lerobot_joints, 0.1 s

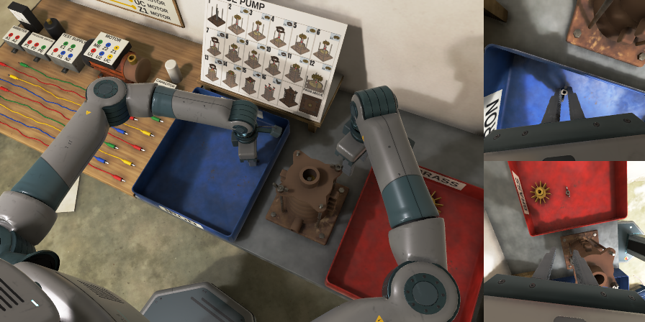R joints 98 33 -92 79 -84 93 -33, 706 -230 1048, 0 1 -100, -98 20 0, 43. L joints 81 19 -96 84 82 -79 10, 651 62 841, 0 -1 -100, -82 -57 0, 17. Torso joints 719. Base. Camera 272 -333 1980, 28 33 -90, 57 -81 -12
{"right_j1.pos": 97.8, "right_j2.pos": 33.3, "right_j3.pos": -91.7, "right_j4.pos": 78.7, "right_j5.pos": -84.0, "right_j6.pos": 93.4, "right_j7.pos": -33.2, "right_grip.pos": 34, "left_j1.pos": 81.0, "left_j2.pos": 19.5, "left_j3.pos": -96.4, "left_j4.pos": 83.9, "left_j5.pos": 82.1, "left_j6.pos": -79.3, "left_j7.pos": 10.0, "left_grip.pos": 13, "t1.pos": 719.1, "forward.pos": 0.0, "left.pos": 0.0, "turn_left.pos": 0.0}

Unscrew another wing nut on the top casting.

{"right_j1.pos": 97.5, "right_j2.pos": 27.7, "right_j3.pos": -91.7, "right_j4.pos": 71.4, "right_j5.pos": -84.5, "right_j6.pos": 93.5, "right_j7.pos": -35.0, "right_grip.pos": 33, "left_j1.pos": 80.9, "left_j2.pos": 19.5, "left_j3.pos": -96.4, "left_j4.pos": 83.8, "left_j5.pos": 82.2, "left_j6.pos": -79.2, "left_j7.pos": 9.9, "left_grip.pos": 0, "t1.pos": 719.1, "forward.pos": 0.1, "left.pos": 0.0, "turn_left.pos": 0.0}
